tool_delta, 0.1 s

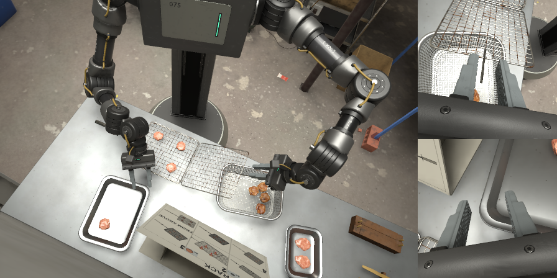R -128 1052 298, 11 69 -71, -99 0 -16, 44. L 263 950 327, -62 74 26, 38 0 92, 23. Base. Camera 1137, 10 90 42, 99 -11 0

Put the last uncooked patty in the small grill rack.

R524550527498502502500 L500500500 B500500500
